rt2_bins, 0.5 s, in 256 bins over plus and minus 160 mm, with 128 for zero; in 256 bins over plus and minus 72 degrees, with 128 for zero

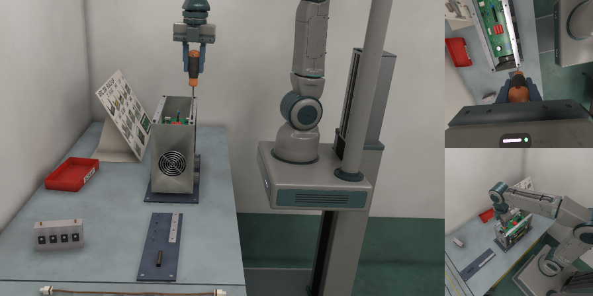R 410 110 416, 0 0 -100, -99 12 0, 31. Base. Camera 388 1250 639, -6 -92 -38, -100 4 6

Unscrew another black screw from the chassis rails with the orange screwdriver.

0 128 128 125 128 128 128 205 128 128 128
